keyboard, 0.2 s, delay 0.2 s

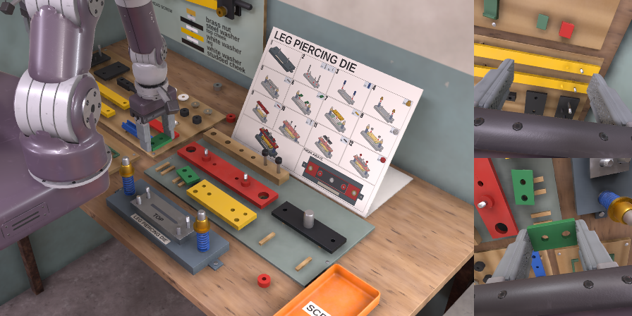R -182 818 1135, 0 100 1, -71 1 -70, 56. L -519 772 1508, 0 100 0, -71 0 71, 94. Base. Camera 934, 0 61 79, 100 0 0

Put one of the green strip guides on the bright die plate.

R> a8 f4 s40 x10
